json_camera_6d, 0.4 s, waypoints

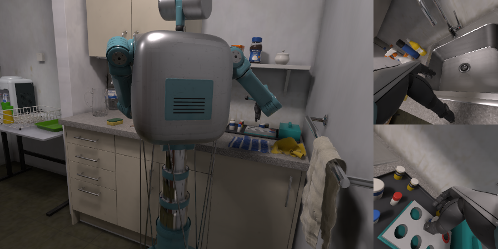R 468 -39 1524, -5 97 24, 37 -21 90, 49, tips 15 15 125, 21 78 126, 4 79 125. L -111 -84 1400, -5 97 25, 26 25 -93, 96, tips 15 12 123, 21 -106 124, 4 -106 125. Base. Camera 706, 5 -97 -25
{"right": {"position": [0.468, -0.039, 1.524], "rotation": [-0.926, -0.138, 0.352, 0.374, -0.207, 0.904], "gripper": 0.049, "thumb": [0.015, 0.015, 0.125], "index": [0.021, 0.078, 0.126], "middle": [0.004, 0.079, 0.125]}, "left": {"position": [-0.111, -0.084, 1.400], "rotation": [0.964, -0.018, 0.267, 0.263, 0.251, -0.932], "gripper": 0.096, "thumb": [0.015, 0.012, 0.123], "index": [0.021, -0.106, 0.124], "middle": [0.004, -0.106, 0.125]}, "base": [0.000, 0.000, 0.000]}

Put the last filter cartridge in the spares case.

{"right": {"position": [0.326, -0.049, 1.558], "rotation": [-0.928, -0.135, 0.346, 0.368, -0.207, 0.906], "gripper": 0.049, "thumb": [0.015, 0.014, 0.125], "index": [0.021, 0.077, 0.126], "middle": [0.004, 0.079, 0.125]}, "left": {"position": [-0.111, -0.084, 1.400], "rotation": [0.964, -0.018, 0.267, 0.263, 0.251, -0.932], "gripper": 0.096, "thumb": [0.015, 0.012, 0.123], "index": [0.021, -0.106, 0.124], "middle": [0.004, -0.106, 0.125]}, "base": [0.000, 0.000, 0.000]}
